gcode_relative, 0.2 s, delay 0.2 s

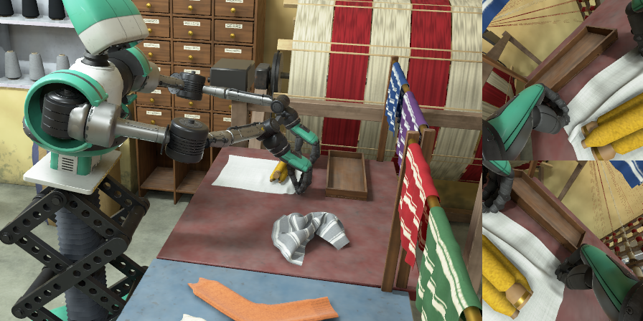R 633 119 814, 2 1 -100, 100 4 2, 0, tips 14 46 124, 22 50 126, 4 47 125, -12 47 122, -28 49 109. L 661 327 815, 0 0 -100, -98 20 0, 4, tips 15 -37 124, 21 -56 125, 4 -57 125, -13 -58 122, -28 -59 110. Base. Camera 563 -1357 1513, -7 92 -39, 100 9 3

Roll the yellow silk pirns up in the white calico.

T1 G91 G1 X-0.1 Y-0.1 Z-0.3 A0.0 B0.0 C0.0 S0.2
T2 G91 G1 X1.8 Y0.0 Z-0.4 A0.0 B0.0 C0.0 S26.5
T2 M100 (thumb) 0.1 7.0 -0.2
T2 M100 (index) 0.6 -6.0 -0.4
T2 M100 (middle) 0.2 -7.1 -0.2
T2 M100 (ring) 0.0 -6.2 0.0
T2 M100 (little) 1.0 -5.5 0.0
